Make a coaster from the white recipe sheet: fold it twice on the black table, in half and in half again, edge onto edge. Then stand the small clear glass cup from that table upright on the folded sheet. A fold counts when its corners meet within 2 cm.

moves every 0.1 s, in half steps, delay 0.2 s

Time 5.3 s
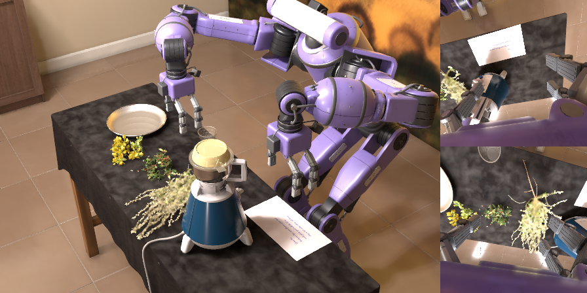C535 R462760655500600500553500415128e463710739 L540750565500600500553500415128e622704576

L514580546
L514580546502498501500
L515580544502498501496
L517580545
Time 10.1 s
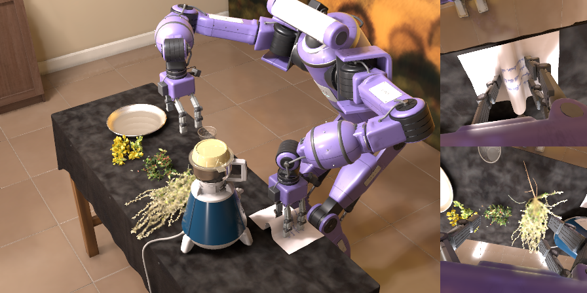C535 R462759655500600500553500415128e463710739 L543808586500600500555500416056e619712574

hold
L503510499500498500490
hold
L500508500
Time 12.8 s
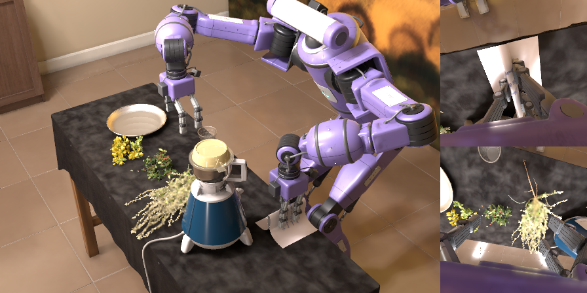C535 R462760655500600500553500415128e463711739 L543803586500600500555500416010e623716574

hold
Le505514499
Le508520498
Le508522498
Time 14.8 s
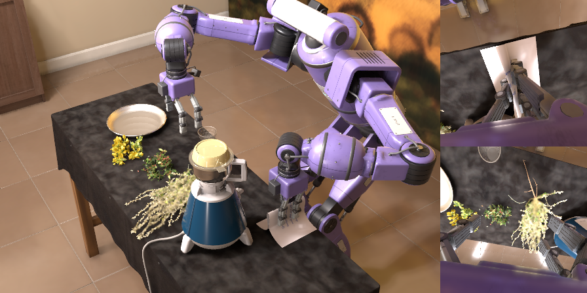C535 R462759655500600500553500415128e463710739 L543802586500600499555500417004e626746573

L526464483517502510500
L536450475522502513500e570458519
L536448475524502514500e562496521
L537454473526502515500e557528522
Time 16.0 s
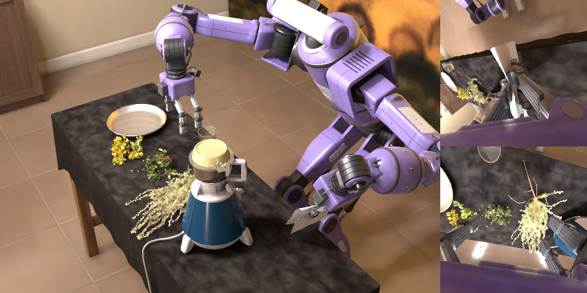C535 R462760655500600500553500415128e463710739 L564785571472585544545553428004e652754584

L539524463519500511500e506490501
L535534461513500505500e501486498
L532542459506500501500e493496496
L527548458502500501500e485508493
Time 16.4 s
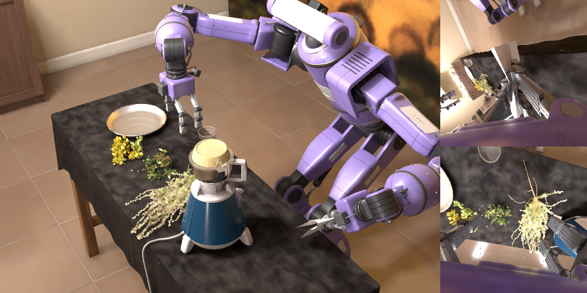C535 R462759655500600500553500415128e463710739 L573788563462571560537571440004e655754586

L525550459
L523546462500500500500e480506490
L520540467500500500500e483494490
L515530474500500500500e486492492
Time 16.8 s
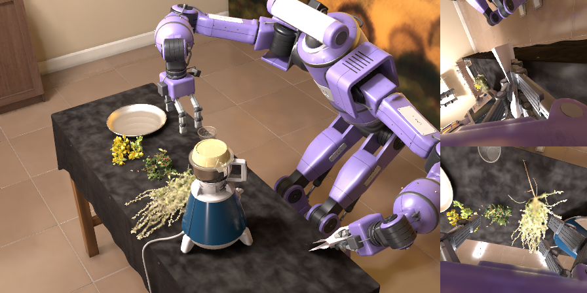C535 R462759655500600500553500415128e464710739 L580798554461567563536574443004e652755584

L510520483e490496494
L507510488493500496526
L507498488481500489500
L506492490473500484540
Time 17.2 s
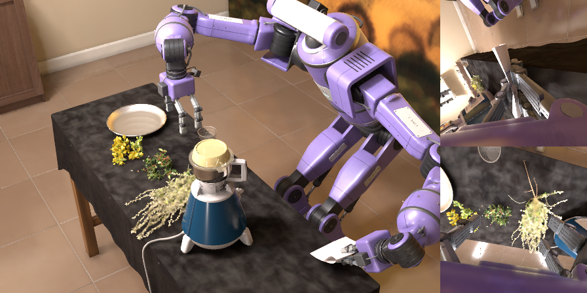C535 R462760655500600500553500415128e463711739 L583805548461567563535575443004e648755582

L507490492472500481538
L505492491469498481539
L506496490469500481500
L506498490470500480515
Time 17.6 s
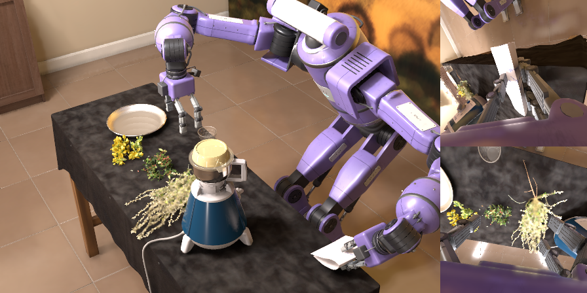C535 R462759655500600500553500415128e463710739 L585804546469581550543559432040e653747583

L506502490470500480500
L506506490471500482520
L506510490471500482500e512478507
L505514491469500481513e506474501
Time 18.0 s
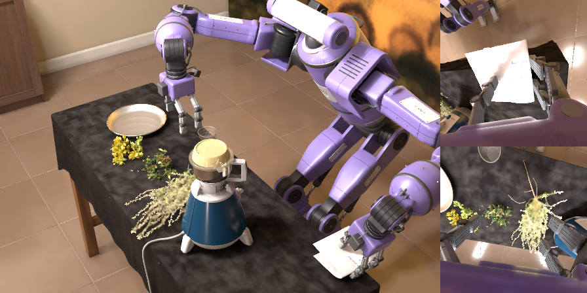C535 R462760655500600500553500415128e463711738 L586804544483594529550534420075e657740585

L505518491469500481500
L506518494470500480500
L500508496469500481500
L500500500471500482500
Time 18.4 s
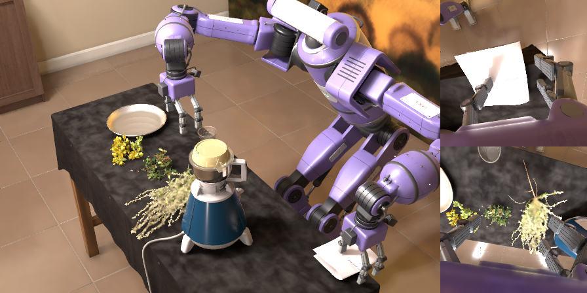C535 R462760655500600500553500415128e463711738 L588807542497600506553507415095e658736586

L500490504471500482500
L498488503476500486500
hold
hold
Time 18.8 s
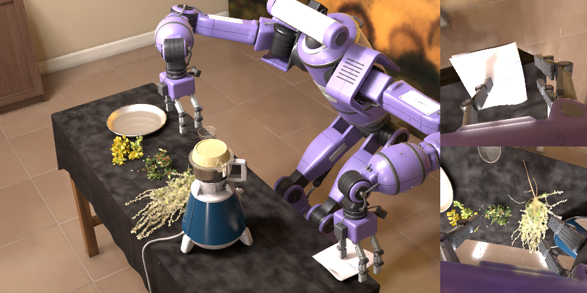C535 R462759655500600500553500415128e463711738 L587807541511598482552479417095e657731585

hold
hold
L491496515489500491462
L484492527479500485500
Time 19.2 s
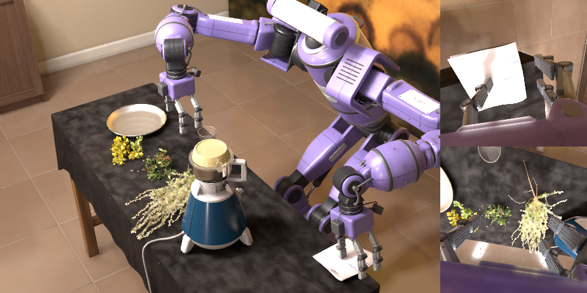C535 R462760655500600500553500415128e463711739 L587806541513597478551474418095e656730585

L485494526485500491500
L491500515
L498506503512500507500
L503510495524500514500
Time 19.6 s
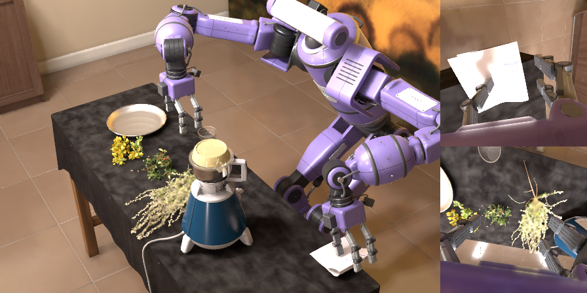C535 R462760655500600500553500415128e463711738 L585805546520593468549462422092e652727583

L504510493527500516500
L502510492526500518500
L502512492525500517500e516518508
R500500500 L503512495522500513500e509510505
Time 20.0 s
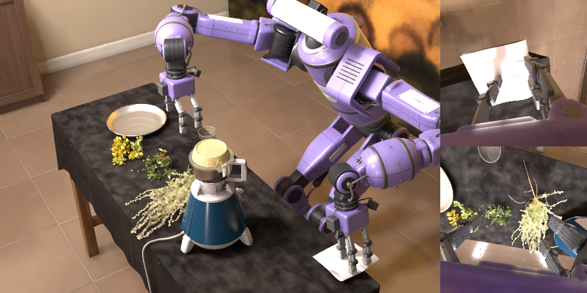C535 R462759655500600500553500415128e463711739 L585806546512598482552478417057e656730584

L502512497515500509500
L504506498509500505512
L506482501503500502500
L509454505500500500526
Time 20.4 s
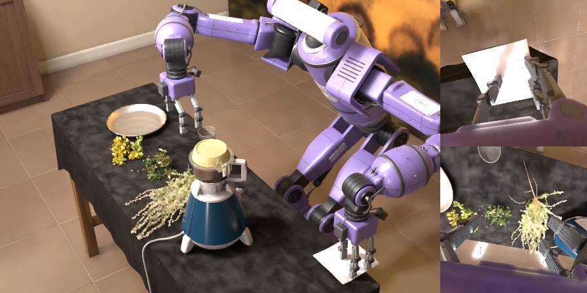C535 R462760655500600500553500415128e463711739 L585808545501600498553498415057e658734585

L514442508500502500500
L517446510497504501513
L513466505490514501500
L508486502485526502503
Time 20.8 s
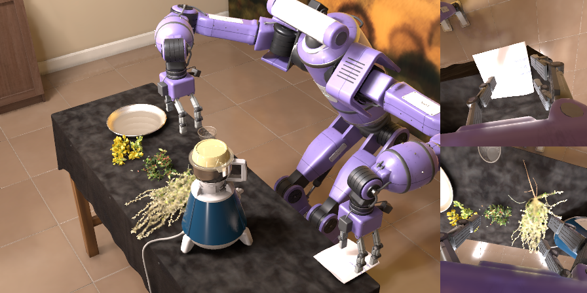C535 R462759655500600500553500415128e463710739 L587800546500600500553500415083e661735587

L503496502482530503500
L504496500481530505504
L506496501481530505500
L506496501481530505503
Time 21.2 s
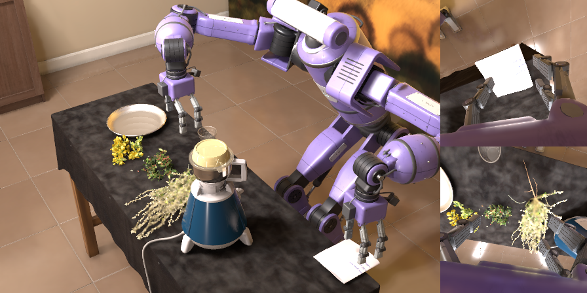C535 R462760655500600500553500415128e463710739 L589795547497599489538492408090e666738591

L505498503482530503500
L503498502481528505503e529512529
L506498501481528505500
L508496502481530505504
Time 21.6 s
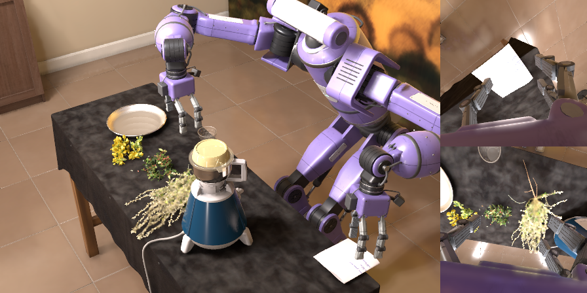C535 R462759655500600500553500415128e463710739 L591794547489597476516478404097e673743597

L507498504481530505500
L505500503481530505503
L506500501481530505500
L508500502481530505503
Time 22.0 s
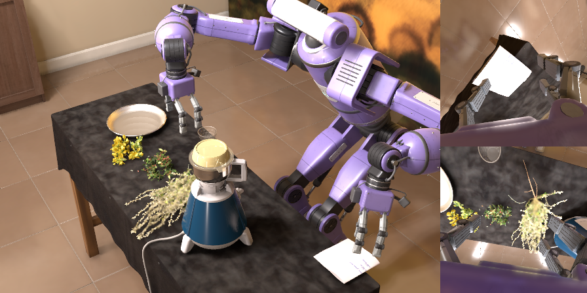C535 R462760655500600500553500415128e463710739 L592794547479592466495464407104e680747605

L507500504481528505500
L505500503481528505504
L505500503482530503500
L505500503482530503503
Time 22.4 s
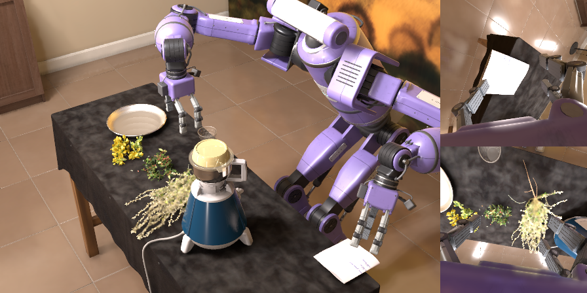C535 R462760655500600500553500415128e463710739 L593794548467585458476450417111e686751615

L505502503483530506500
L505502503483530506503
L503502502481530505500
L503502502481530505504
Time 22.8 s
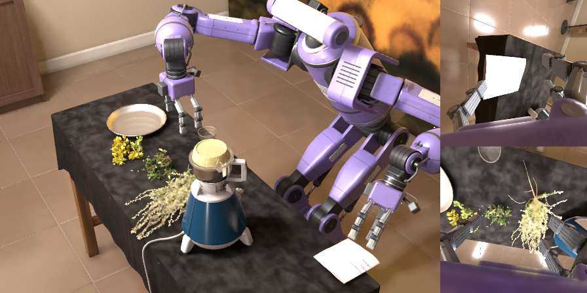C535 R462760655500600500553500415128e463710739 L594794549455577456460438433118e691755624

L503504502481530505500
L505506503483528506500
L505516503485522505500
L508532502489514503495
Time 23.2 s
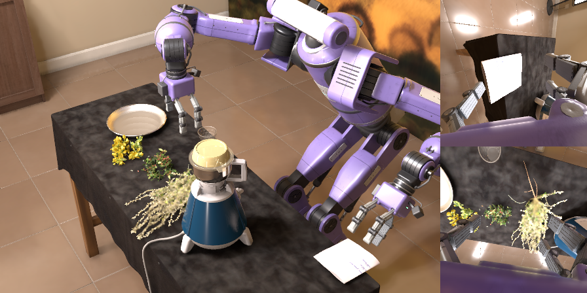C535 R462760655500600500553500415128e463710739 L595794549442569457449428454125e694757632

L503548499
L495556497500502500477
L490550494
L488538493500500500468
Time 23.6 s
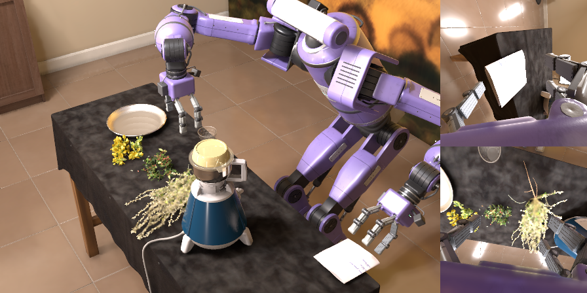C535 R462759655500600500553500415128e463710739 L596801550435564459446423466125e694761636

L490528494
L495522497500500500477
L497518498
L498516496501500498486
